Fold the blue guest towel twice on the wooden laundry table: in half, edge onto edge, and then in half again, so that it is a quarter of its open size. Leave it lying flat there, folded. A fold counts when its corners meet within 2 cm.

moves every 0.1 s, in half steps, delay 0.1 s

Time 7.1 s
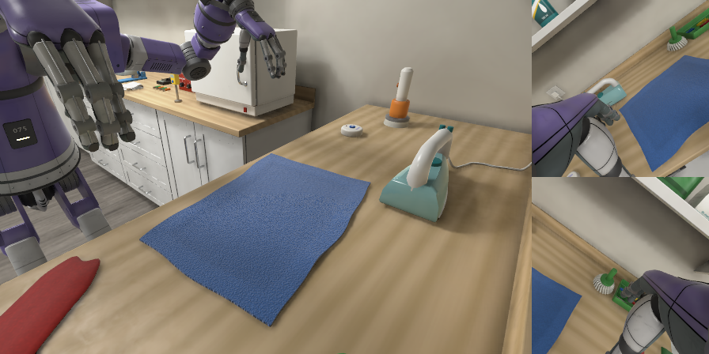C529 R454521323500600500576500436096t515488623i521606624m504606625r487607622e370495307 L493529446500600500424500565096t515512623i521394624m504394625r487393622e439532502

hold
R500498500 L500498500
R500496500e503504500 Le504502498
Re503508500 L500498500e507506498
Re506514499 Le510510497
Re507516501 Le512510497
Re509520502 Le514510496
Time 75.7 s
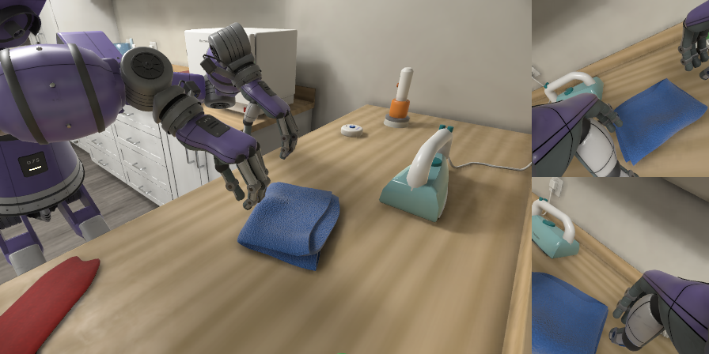C529 R492560348522598498588479457014t515532624i521561625m504561625r488562621e393522323 L498562397490599491409494540072t515496624i521409626m504410626r487409622e462548475

L504544534499496512500
L503544522498498509500e481486534
L501544511499498504500
L501542506
L500538500
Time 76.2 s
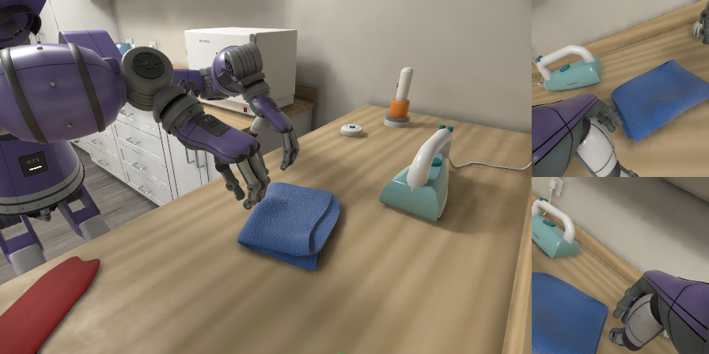C529 R492560349522598498588479457014t515532624i521561625m504561625r488562621e393522323 L499572405481598489408486537072t515496624i521409626m504410626r487409622e457546485

L500534500
L500530500
L500524500
L500518500
L500514500
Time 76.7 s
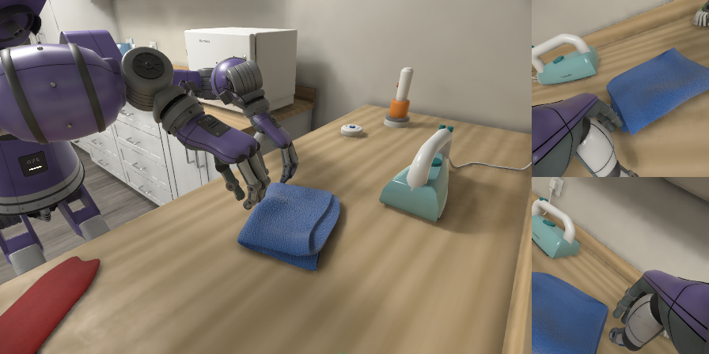C529 R492560348522598498588480457014t515532624i521561625m504561625r488562621e393522323 L499581405481598489408486537072t515496624i521409626m504410626r487409622e455547487

L500508500
hold
L496502502
L493502502i499501499
L490502503
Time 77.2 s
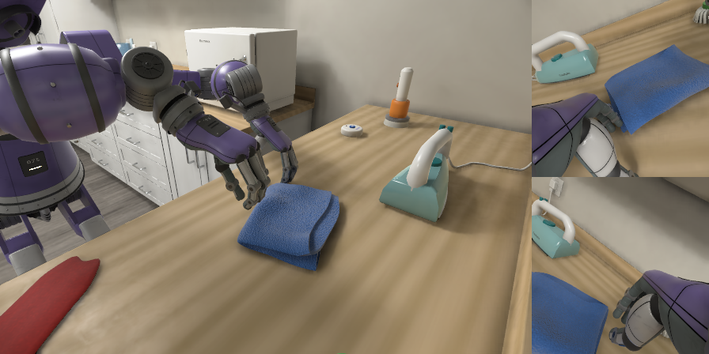C529 R492560348522598498588480457014t515532624i521561625m504561625r488562621e393522323 L499583405481598489408486537072t515496624i521409626m504410626r487409622e455546488

L490502503
L492500504
L493500502
L496500502
L499496502i500501501
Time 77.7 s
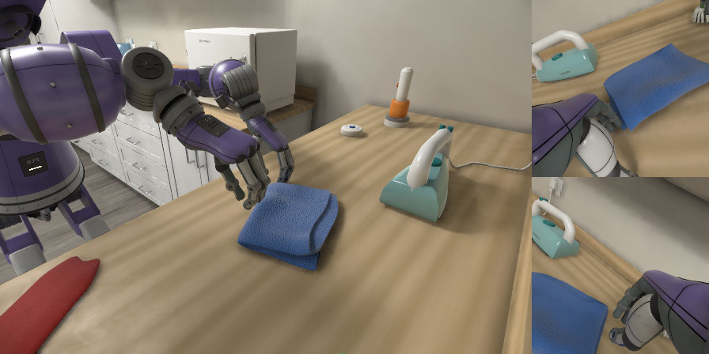C529 R492560348522598498588480457014t515532624i521561625m504561625r488562621e393522323 L497583406481598489408486537072t515496624i520410625m504410626r487409622e454545489

L500480503
L500462503
L501448506500500497500i501500500
L500440510501500496500
L497436520503502490500
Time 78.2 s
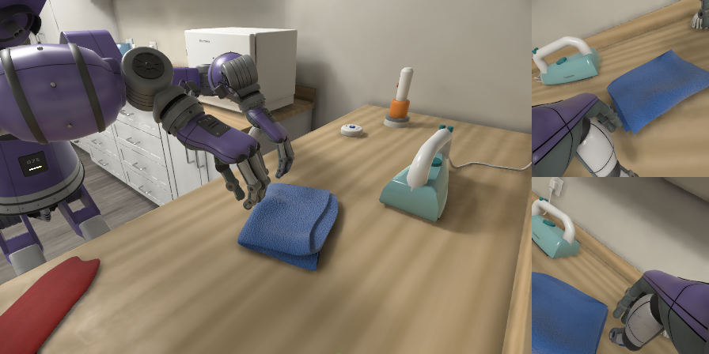C529 R492560348522598498588480457014t515532624i521561625m504561625r488562621e393522323 L497576407482598489408487537071t515496624i521411626m504410626r487409622e454544489

L495436526504502485500
L492434532505500481500
L492438532506500479500
L495460522
L498486509
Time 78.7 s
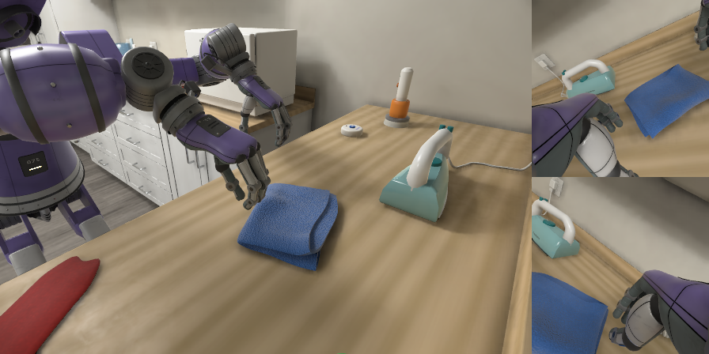C529 R492560348522598498588480457014t515532624i521561625m504561625r488562621e393522323 L496560413495600493407498537071t515496624i521410626m504410626r487409622e451536494

L500500500500500500500
hold
L500500500
R496498502t500497500i500503500m500504500r500503500 L502500504500502497500t500499500r500501500
R482494506499500502500t500491500i500509500m500509500r500509500 L512502520497506488500i500501500m500501500
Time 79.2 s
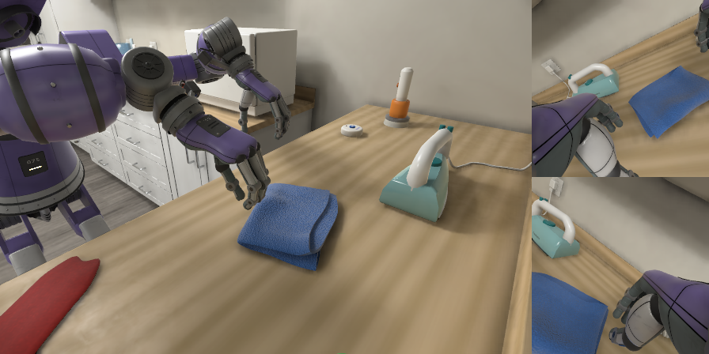C529 R492560348522598498588480457014t515532624i521561625m504561625r488562621e393522323 L496558415497600494407500538071t515496624i521410626m504410626r487409622e450534495

R467488510t500486500i500514500m500514500r500511500e486478486 L521506537493510477500
R456484514498500503500t500483500i500517500m500517500r500512501e481478482 L524506547488512470500
R454486512t500482500i500518500m500518500r500514501e482480484 L524506550486514469500
R457488512499502504500t500485500i500515500m500515500r500515500e484488485 L524508550485514470500
R457488512499502504500i500509500r500513499e484482488 L528508552485512470500
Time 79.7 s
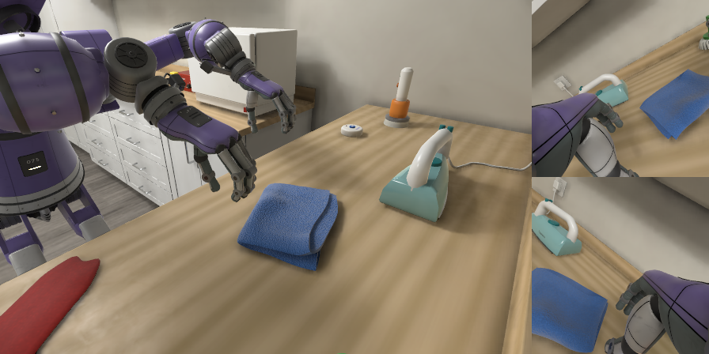C529 R483557351520598496588480457051t514514624i521580626m504580625r488577622e390518319 L501559423516598486413521545070t515496624i521411625m504411626r487410622e434515505

R456488514499500504500e484484488 L526510551485512470500
R457488512499500504500 L527512549485512470500
R457490512499500504500r500501500 L527514549484514472500
R456492514499500504500 L527516549483514474500
R456492514499500504500 L527518549483512474500
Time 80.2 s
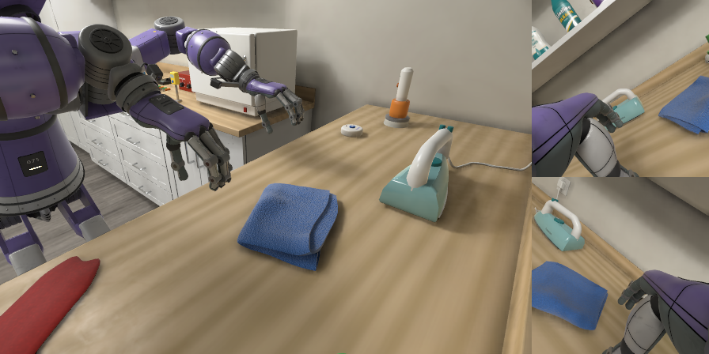C529 R472554354517598495588482456070t514504624i521589626m504589625r488590621e385514316 L509561435538588470428548549070t515496624i521411625m504411626r487410622e421514512

R456492514 L527520547483512474500
R457494512499500504500 L528522548481512475500
R456496514499500504500 L529524551481512475500
R456496514499500504500e485482493 L529524551480512474500
R459496511499502504500 L527522547480512477500
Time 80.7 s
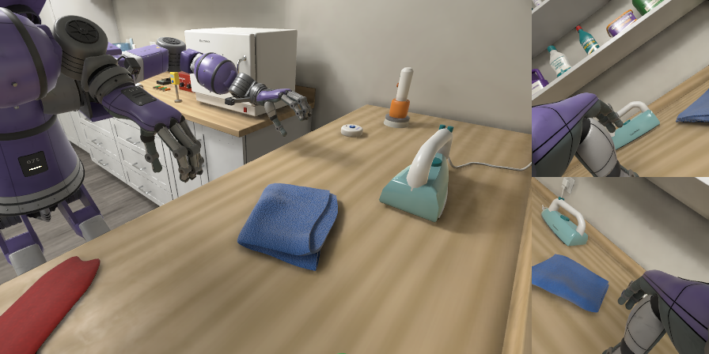C529 R459553358514599494589485456070t514504624i521589626m504589625r488590621e381511313 L518566449554568450450573546070t515496624i521411625m504411626r487410622e419532516

R474496507 L518514529487506484500
R489498504499500502500
L500500500500500500500
hold
hold
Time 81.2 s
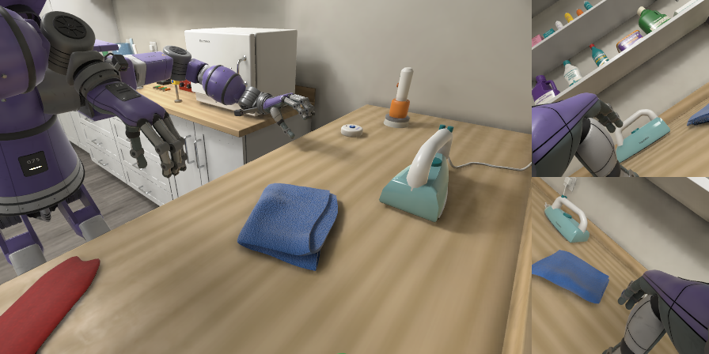C529 R454552359513599493589486456070t514504624i521589626m504589625r488590621e380509313 L521568454557559443459581542070t515496624i521411625m504411626r487410622e421535515

hold
hold
hold
hold
hold
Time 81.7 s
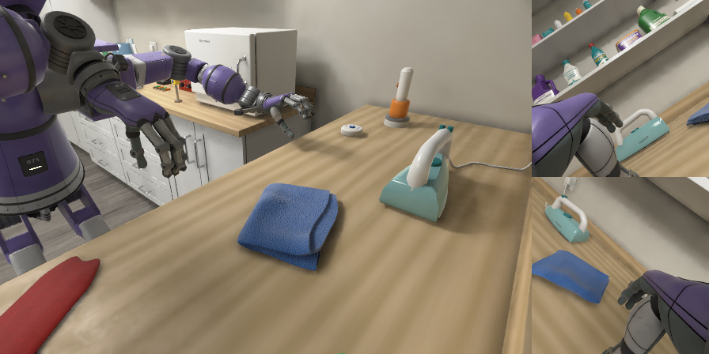C529 R454552359513599493589486456070t514504624i521589626m504589625r488590621e380509313 L521568454557559443459581542070t515496624i521411625m504411626r487410622e421535515

hold
hold
hold
hold
hold
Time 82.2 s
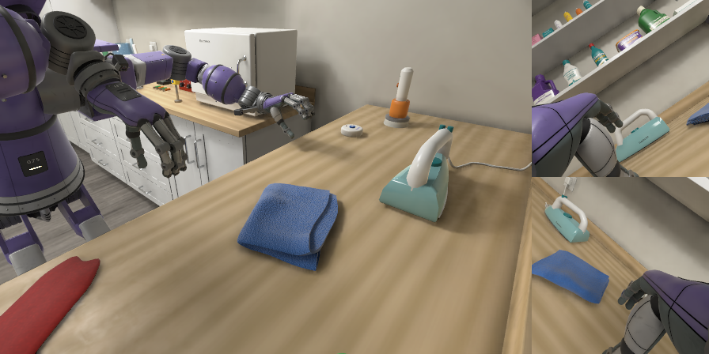C529 R454552359513599493589486456070t514504624i521589626m504589625r488590621e380509313 L521568454557559443459581542070t515496624i521411625m504411626r487410622e421534515

done
